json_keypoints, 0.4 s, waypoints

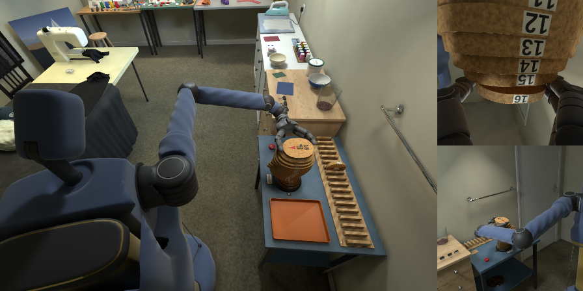R 257 -791 290, -100 8 2, -8 -100 0, 129, tips 0 -78 177, 15 67 179, -15 79 178. Base. Camera -281 -339 1060, 63 -9 -77, -20 -98 -5
{"arm": {"points": [376.4, -800.4, 287.7, 263.0, -716.3, 289.4, 250.8, -864.8, 290.1], "thumb": [0.0, -78.1, 177.3], "index": [15.2, 67.5, 178.9], "middle": [-15.2, 79.5, 177.7]}, "base": [0.0, 0.0, 0.000]}

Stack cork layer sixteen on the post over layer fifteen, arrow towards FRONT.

{"arm": {"points": [387.5, -801.7, 292.6, 274.6, -708.0, 294.6, 261.1, -876.1, 294.2], "thumb": [0.0, -84.6, 176.3], "index": [15.2, 90.4, 176.9], "middle": [-15.2, 83.0, 177.7]}}
